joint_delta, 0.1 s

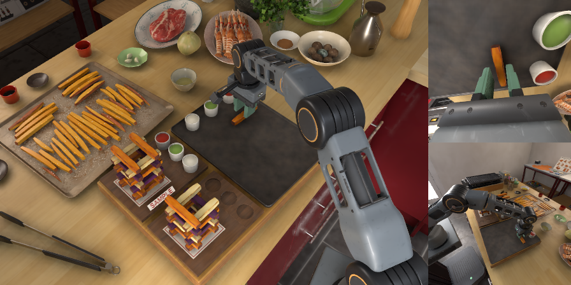R joints 38 50 63 1 67 -113, 525 -359 86, 1 1 -100, 96 -27 1, 26. Torso joints 535. Camera 196 384 930, 31 -54 -78, -87 -49 -1

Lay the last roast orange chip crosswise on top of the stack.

R500502501500498495500
